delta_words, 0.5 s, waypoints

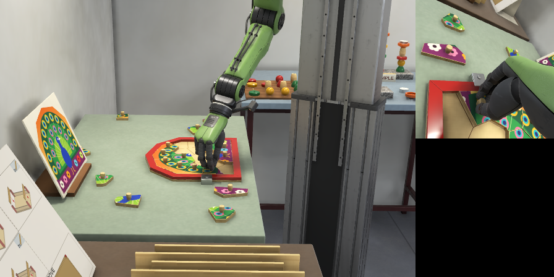R 16 591 1433, -1 100 2, -57 1 -82, 5, tips 15 36 125, 24 57 126, 6 54 125, -10 42 58. Base. Camera 1404, 0 34 94, 100 -1 0

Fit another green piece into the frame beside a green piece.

R up 12 near 1 tipaway 0 open 21t500489500i500512500m500515500r500499504 B500500500
